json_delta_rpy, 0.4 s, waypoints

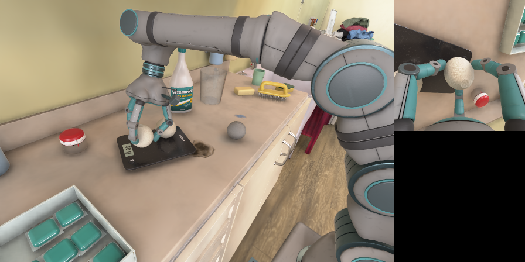R 594 194 102, -5 31 -95, 43 86 26, 63, tips 0 -42 178, 35 19 178, -36 20 177. Camera 140 429 446, 58 -61 -55, -69 -72 7

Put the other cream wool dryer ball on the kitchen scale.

{"arm": {"position": {"x": -3.5, "y": -50.7, "z": -31.0}, "rotation": {"roll": -0.4, "pitch": 0.1, "yaw": 0.0}, "grip": 0.26, "thumb": {"thumb_x": 0.0, "thumb_y": 5.9, "thumb_z": -1.3}, "index": {"index_x": -5.2, "index_y": -4.4, "index_z": -1.6}, "middle": {"middle_x": 5.0, "middle_y": -3.3, "middle_z": -1.8}}}
